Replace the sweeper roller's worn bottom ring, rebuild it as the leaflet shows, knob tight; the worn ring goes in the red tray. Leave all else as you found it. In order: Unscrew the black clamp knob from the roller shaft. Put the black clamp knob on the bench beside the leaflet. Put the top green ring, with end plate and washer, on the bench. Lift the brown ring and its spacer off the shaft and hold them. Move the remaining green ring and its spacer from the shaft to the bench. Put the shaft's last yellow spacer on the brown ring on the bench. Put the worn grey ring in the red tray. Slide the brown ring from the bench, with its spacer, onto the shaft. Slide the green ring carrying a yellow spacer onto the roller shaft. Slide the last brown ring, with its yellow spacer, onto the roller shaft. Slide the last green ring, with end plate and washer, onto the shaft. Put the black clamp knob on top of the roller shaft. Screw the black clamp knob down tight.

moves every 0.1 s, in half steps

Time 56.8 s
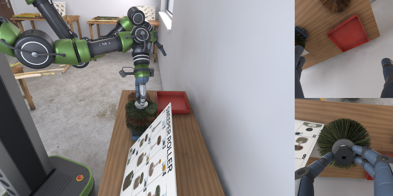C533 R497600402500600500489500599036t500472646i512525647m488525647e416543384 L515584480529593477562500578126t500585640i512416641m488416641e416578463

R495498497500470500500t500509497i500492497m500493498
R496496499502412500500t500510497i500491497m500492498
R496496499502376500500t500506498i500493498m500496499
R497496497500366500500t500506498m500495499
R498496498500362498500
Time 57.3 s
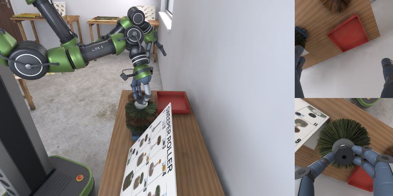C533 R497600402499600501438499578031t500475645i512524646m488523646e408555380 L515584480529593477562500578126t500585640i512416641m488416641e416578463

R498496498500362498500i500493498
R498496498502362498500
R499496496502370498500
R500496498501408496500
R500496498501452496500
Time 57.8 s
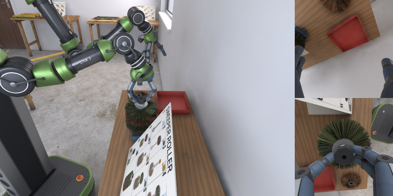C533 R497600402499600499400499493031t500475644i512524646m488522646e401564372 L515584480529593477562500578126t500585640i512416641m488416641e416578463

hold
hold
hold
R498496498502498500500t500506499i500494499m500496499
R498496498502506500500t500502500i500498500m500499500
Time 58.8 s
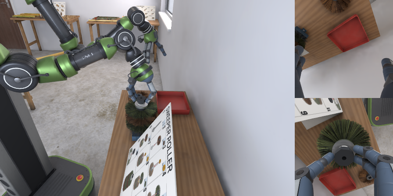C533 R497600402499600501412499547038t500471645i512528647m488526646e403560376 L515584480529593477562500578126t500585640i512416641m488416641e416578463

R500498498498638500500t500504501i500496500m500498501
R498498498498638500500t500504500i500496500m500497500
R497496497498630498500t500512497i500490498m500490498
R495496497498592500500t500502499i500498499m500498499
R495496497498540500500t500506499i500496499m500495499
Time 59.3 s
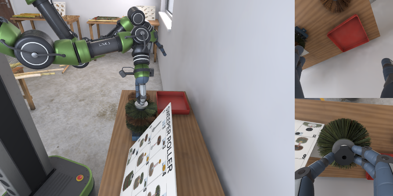C533 R497600402500600500489500599032t500475645i512524646m488524646e416544383 L515584480529593477562500578126t500585640i512416641m488416641e416578463

R498496498500470500500t500509498i500493498m500492498
R498496498500414500500t500511497i500491498m500490497
R498496498500378500500t500510497
R496496499500364500500t500509498i500493498m500491498
R496496499500362498500t500508498m500492498
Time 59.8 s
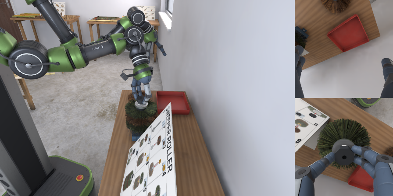C533 R497600402499600500438499578031t500476645i512524646m488524646e408554380 L515584480529593477562500578126t500585640i512416641m488416641e416578463

R498496498502362498500t500507498i500494498m500493498
R498496498502362498500i500495499
R500496498502370498500t500505499i500497499m500495499
R500496498502408498500t500502500i500499500m500498500
R500496498502458498500t500499500i500501500m500501500
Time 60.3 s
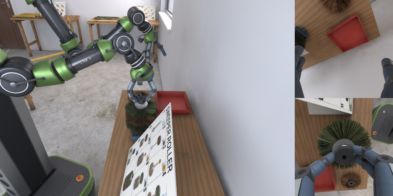C533 R497600402499600499400499493032t500475645i512524646m488524647e401564372 L515584480529593477562500578126t500585640i512416641m488416641e416578463

R496496499502530500500t500498500i500502500m500502500
R496498499502586500500t500497500i500503500m500503500
R496498499502622500500t500496500i500504500m500504500
R498498498500634498500t500495500i500505500m500504500
R500498498498638498500t500495500
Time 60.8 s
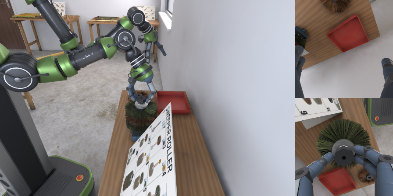C533 R497600402499600501412499547041t500470645i512528646m488529647e404560376 L515584480529593477562500578126t500585640i512416641m488416641e416578464

R500498498498638500500t500504500i500495500m500495500
R498498498498638500500t500504500i500495500
R498496498498630500500t500505500
R495496497498592498500t500501500i500499500m500499500
R495494497498540500500t500505499i500496499m500496499
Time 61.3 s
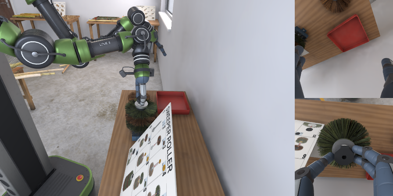C533 R498600402500600500489500599035t500473645i512525647m488525647e416543384 L515584480529593477562500578126t500585640i512416641m488416641e416578463

R495498497500470500500t500510497i500492498m500492497
R498496498500412500500t500513496i500490497m500489497
R498498498500378500500t500510497i500491498
R497496497500364500500
R498496498500362498500t500509498i500493498m500491498
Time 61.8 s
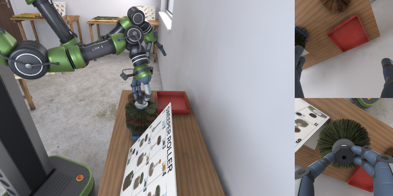C533 R497600402499600500438499578031t500475644i512523646m488524646e408554380 L515584480529593477562500578126t500585640i512416641m488416641e416578463

R498496498502362498500t500508498m500492498
R498496498502364498500i500494498
R497496497502372498500t500507498i500495499m500493498
R498496498502408498500m500494498
hold
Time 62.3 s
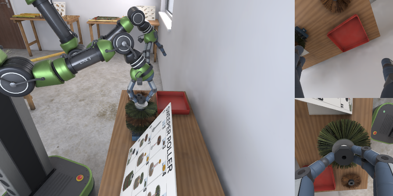C533 R497600402500600499400500493031t500475645i512523646m488524646e401564372 L515584480529593477562500578126t500585640i512416641m488416641e416578463

Rt500506499
Ri500495499
Rm500494499
Rt500505499i500497499m500495499
R497498497500498500500t500502500i500499500m500498500
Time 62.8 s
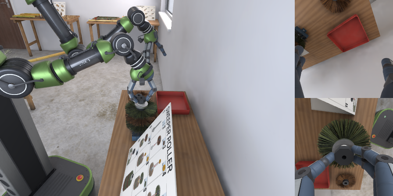C533 R497600402500600500401500487032t500475645i512523646m488524647e401564371 L515584480529593477562500578126t500585640i512416641m488416641e416578463

R497498497500504500500t500499500i500501500m500501500
R497498497500544500500t500498500i500502500m500502500
R498498498500590500500t500497500i500503500m500503500
R498498500500622500500t500496500i500505500m500504500
R498498500500634498500t500495500i500506500m500505500
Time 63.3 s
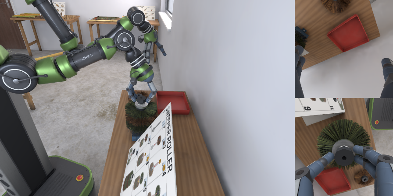C533 R497600402499600501407499538040t500471645i512527647m488528647e402562375 L515584480529593477562500578126t500585640i512416641m488416641e416578463

R498498498498638498500
R498498498498638498500t500505500i500495500m500495500
R498496498498638500500t500505500i500495500m500494500
R496496499498630500500i500495500
R495496497498592500500t500502500
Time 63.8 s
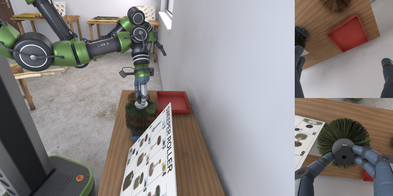C533 R497600402500600500484500599035t500473645i512525647m488525647e414547383 L515584480529593477562500578126t500585640i512416641m488416641e416578463

R495496497498540500500t500508498i500494499m500494498
R497496497500470500500t500512497i500491498m500490497
R498496498500414500500t500510497
R498496498500378500500
R496496499500364500500t500507498i500494498m500493498
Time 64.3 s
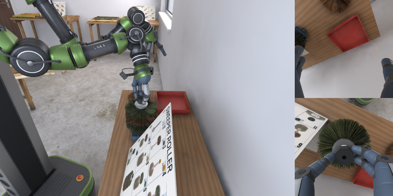C533 R497600402499600500446499584031t500476645i512524646m488524647e411551382 L515584480529593477562500578126t500585640i512416641m488416641e416578463

R498496498500362498500t500506499i500495499m500494499
R498496498502362498500t500505499m500495499
R498496498502362498500i500496499
R498498498502370498500t500504499i500497499m500496499
R498498498502408498500t500501500i500499500m500499500
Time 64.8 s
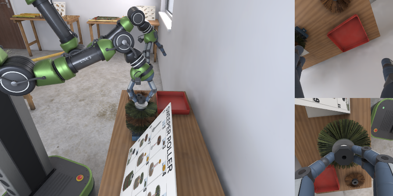C533 R497600402499600499400499498032t500475645i512524647m488524647e401563373 L515584480529593477562500578126t500585640i512416641m488416641e416578463

R498498498502458498500t500499500i500501500m500501500
R498498498502530500500t500498500i500502500m500502500
R497498497502586500500t500497500i500503500m500503500
R498498498500622500500t500496500i500505500m500504500
R498498498500634500500t500495500i500505500m500505500
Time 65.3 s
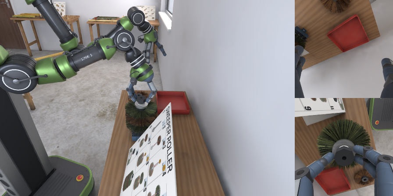C533 R497600402499600500407499537040t500471645i512528647m488528647e402562375 L515584480529593477562500578126t500585640i512416641m488416641e416578464

R498496500500638500500i500504500
R498498498498638500500t500505500i500495500m500495500
R498498498498638500500t500505500i500495500
R495496497498630500500t500505500i500495500
R495494497498592498500m500498499
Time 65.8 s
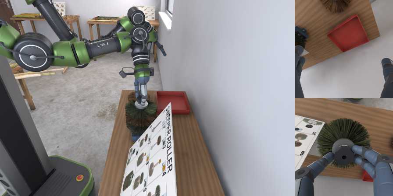C533 R497600402500600501483499599035t500473645i512525647m488525647e414547383 L515584480529593477562500578126t500585640i512416641m488416641e416578463

R495496497498542500500t500506498i500495498m500495498
R498498498498470500500t500508498i500494498m500494498
R498498498500414500500t500507498
R498496498500378500500t500508498i500493499m500492499
R495496497500366500500
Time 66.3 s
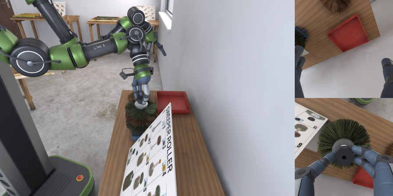C533 R497600402499600500446499584031t500475645i512524646m488524647e411551382 L515584480529593477562500578126t500585640i512416641m488416641e416578463

R498496498500362498500
R498498498500362498500t500507498i500495498m500494498
R498498498502362498500t500506499i500496499
R497496497502370498500t500505499i500497499m500496499
R500496498502408498500
